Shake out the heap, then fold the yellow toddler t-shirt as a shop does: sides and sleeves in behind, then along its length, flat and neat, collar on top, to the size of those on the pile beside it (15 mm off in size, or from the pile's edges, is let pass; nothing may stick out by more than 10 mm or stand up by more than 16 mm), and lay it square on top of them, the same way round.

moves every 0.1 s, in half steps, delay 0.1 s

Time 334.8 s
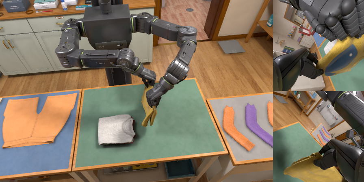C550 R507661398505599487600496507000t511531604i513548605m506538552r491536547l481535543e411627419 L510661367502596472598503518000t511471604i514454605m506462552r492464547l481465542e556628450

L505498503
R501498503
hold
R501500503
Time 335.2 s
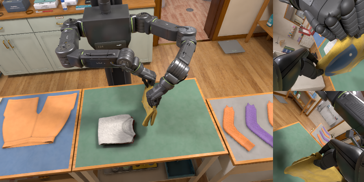C550 R507661398505599486600496507000t511531604i513548605m506538552r491536547l481535543e411627419 L510661367502596472598503517000t511471604i514454605m506462552r492464547l481465542e555628451

hold
hold
hold
hold
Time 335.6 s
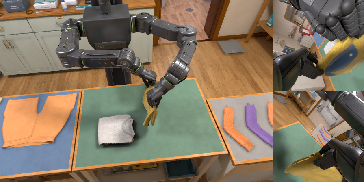C550 R507661398505599486600496507000t511531604i513548605m506538552r491536547l481535543e411627419 L510661367502596472598503518000t511471604i514454605m506462552r492464547l481465542e555628451

hold
hold
R492502489500500496500 L492502489500498496500
R487506474500500491500 L489506475499496493500
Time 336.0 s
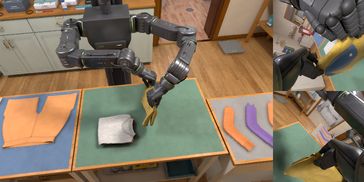C550 R507661398505599486600496507000t511531604i513548605m506538552r491536547l481535543e411627419 L510661367502596472598503518000t511471604i514454605m506462552r492464547l481465542e555628451

R482510462501498487500 L484510463501496489500
R481512460502498485500 L483510461501496489500t502489497
R483510461502498485500 L483510461500494488500t502487496i502511496
R484510463500500484500 L484510463500494488500t503485495i503513495
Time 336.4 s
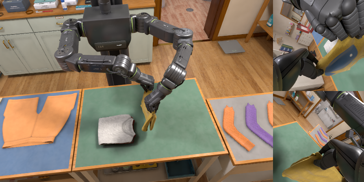C550 R505663391512598487599489508000t511531604i513548605m506538552r491536547l481535543e408631418 L508663360508596473598497520000t511471604i514454605m506462552r492464547l481465542e550628446

R484510463499500486500 L485508464500494488500t503483494i503515494
R483510465499500486500 L484508466500496488500t503481493i502517492
R489506475 L488504477t502479492i499518491
L492502489t502483493i498515493
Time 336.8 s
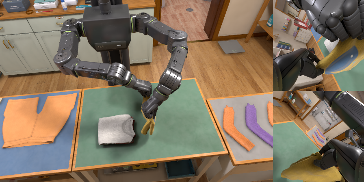C550 R503665384521597487598480508000t511531604i513548605m506538552r491536547l481535543e405637418 L506665354515595474597491523000t512469604i517455605m506462552r492464547l481465542e542627440

Lt503485494i501514494
Lt504491497i502508497
hold
hold
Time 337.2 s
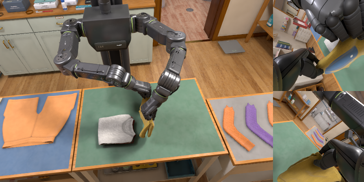C550 R503665384522597487597479509000t511531604i513548605m506538552r491536547l481535543e405638418 L506665353516595474597490523000t511470604i516455605m506462552r492464547l481465542e540627439

Li500509497
R495500502 L496498503
L494498503
R494498503
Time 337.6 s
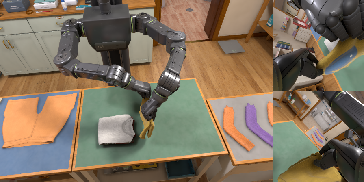C550 R503666383522597487597479509000t511531604i513548605m506538552r491536547l481535543e405638418 L506665353516595474597490523000t511470604i515455605m506462552r492464547l481465542e540628439

hold
hold
Lt503489497
hold
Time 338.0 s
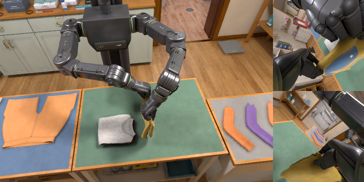C550 R502665383522597487597479509000t511531604i513548605m506538552r491536547l481535543e405638418 L506665353516595474597490523000t511470604i514455605m506462552r492464547l481465542e540628439

hold
hold
hold
hold
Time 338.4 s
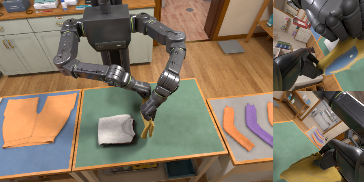C550 R502665383522597487597479509000t511531604i513548605m506538552r491536547l481535543e405638418 L506665353516595474597490523000t510470604i514455605m506462552r492464547l481465542e540628439

hold
hold
hold
hold
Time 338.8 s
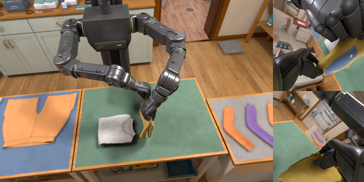C550 R503665383522597487597479509000t511531604i513548605m506538552r491536547l481535543e405638418 L506665353516595474597490523000t510470604i514455605m506462552r492464547l481465542e540628439

hold
hold
R486506501500498500500 L486506501
R470514500 L472514501
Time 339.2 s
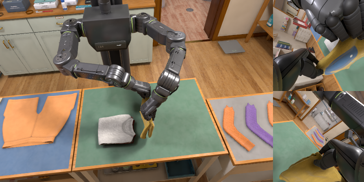C550 R502665383522597487597479509000t511531604i513548605m506538552r491536547l481535543e405638418 L506666353516595474597490523000t510470604i514455605m506462552r492464547l481465542e540628439

R460518498 L462518499501498498500
R455516498501500498500e465510497 L459516500
R455510498 L457508499
R455504498 L456504501e474496485
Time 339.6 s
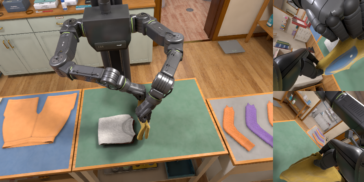C550 R496669383522597488597479509000t511531604i513548605m506538552r491536547l481535543e399640417 L500669352517595474597489524000t510470604i514455605m506462552r492464547l481465542e538629437

R457500499 L454500500
R456498501 L454498500
R454500500 L453498499
R454500500 L453500499
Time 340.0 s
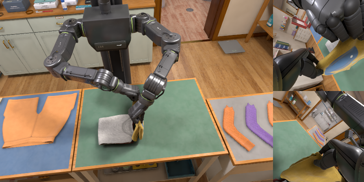C550 R489669382523597488597478509000t511531604i513548605m506538552r491536547l481535543e392641417 L492669351517595474596489524000t510470604i514455605m506462552r492464547l481465542e534628435

R455500498 L453500499
R455502498501498498500 L454502500
R455502498 L455502498
R454504500502498497500 L454504500498498499500
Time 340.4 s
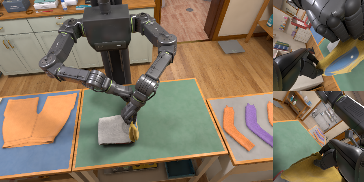C550 R481669381523597488597478509000t511531604i513548605m506538552r491536547l481535543e385642418 L484669351517595475597489524000t510470604i514455605m506462552r492464547l481465542e529628433

R453506499500500496500 L455506498
R454508497500500496500e463510509 L454506500
R455510498 L457510499
R457512499499498497500 L456512501
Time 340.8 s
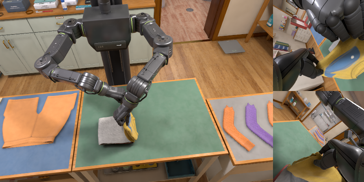C550 R473671381526596488596475510000t511531604i513548605m506538552r491536547l481535543e378645420 L476671350518595474596489525000t510470604i514455605m506462552r492464547l481465542e524628431

R459514500502498497500 L459514500499498497500e462500490
R459518500502500497500 L459516500
R460520498502500497500 L459518500
R460520498500500496500 L462520499
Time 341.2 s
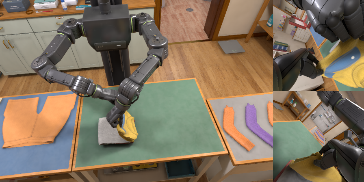C550 R466674380527596489596474510000t511531604i513548605m506538552r491536547l481535543e372647422 L469674349519595474596487525000t510470604i514455605m506462552r492464547l481465542e518628430

R462522499 L463522500498498499500
R464524498499500497500 L463524500
R466528499499500497500 L465526501
R468526500 L468526500
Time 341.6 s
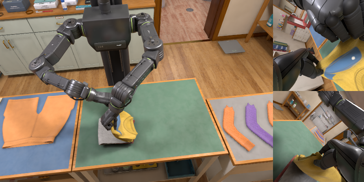C550 R459678379530595489595471510000t511531604i513548605m506538552r491536547l481535543e367650424 L462678348520595474596487526000t510470604i514455605m506462552r492464547l481465542e513630428

R477518501501498498500 L478518502
R490508501
hold
R501500503500500500500
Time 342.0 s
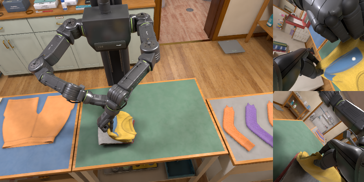C550 R455681379531594489595470511000t511531604i513548605m506538552r491536547l481535543e364653426 L458681348520594474596487526000t510470604i514455605m506462552r492464547l481465542e509632428

hold
hold
R501498503 L501498503
R503498502 L501498503501500498500
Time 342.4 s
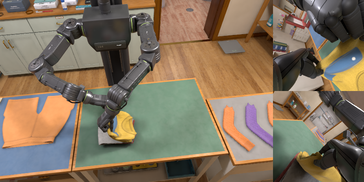C550 R455681379531594489595470511000t511531604i513548605m506538552r491536547l481535543e364653426 L458681348520594474596487526000t510470604i514455605m506462552r492464547l481465542e509632428

R505498503
hold
hold
hold
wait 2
